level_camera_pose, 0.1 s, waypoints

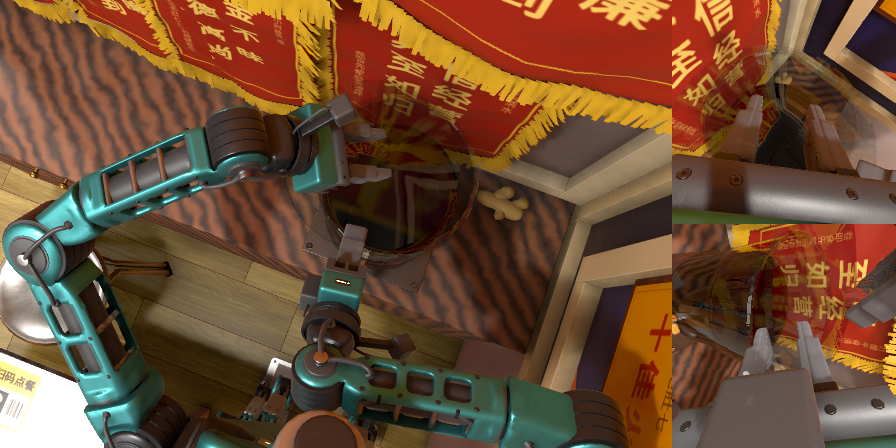R 16 853 101, 19 59 79, 13 -81 57, 27. L 44 810 211, 74 67 10, 14 0 -99, 41. Camera 1267, -1 99 15, 100 1 0
R504713275519559579513419557027 L511702303574567510514500401041

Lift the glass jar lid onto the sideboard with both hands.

R497711278510559580507419558025 L500700305573566518524501403031
